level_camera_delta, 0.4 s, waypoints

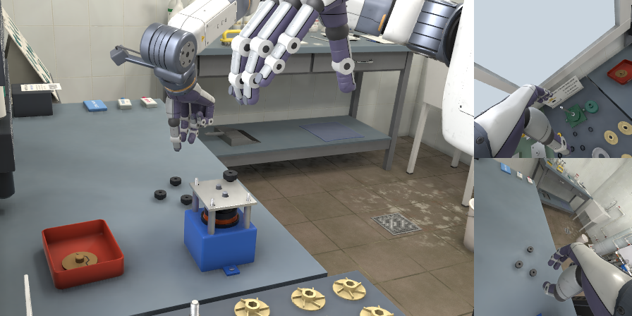R -85 348 922, 0 100 0, 30 0 96, 33, tips 15 23 124, 24 71 125, 6 71 125, -10 40 66, -21 40 59. L 64 115 475, 0 100 0, 92 0 39, 96, tips 15 12 123, 21 -106 124, 4 -106 125, -13 -107 122, -28 -104 102. Base. Camera 505, 2 38 92, 100 -6 0

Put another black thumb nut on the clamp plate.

R464548538500401500500t500500500i501501500m500500500r500500500l500500500 L500500501 B500500500
